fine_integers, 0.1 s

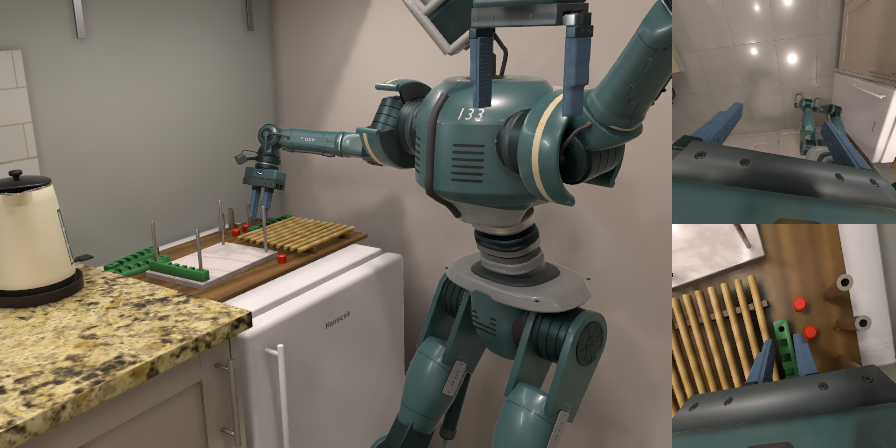R 136 -711 63, 33 11 -94, 32 -95 0, 27. L 389 412 454, 0 0 -100, 0 -100 0, 110. Base. Camera 960 920 535, -53 -81 -27, -83 56 -4
13560,-71075,6316,-29982,-4986,-5336,2706,38868,41215,45364,31412,7,4,11000,0,0,0

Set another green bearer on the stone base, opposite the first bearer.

13561,-71074,5816,-29989,-4973,-5320,2706,38851,41206,45387,31413,5,2,11000,-3,4,0
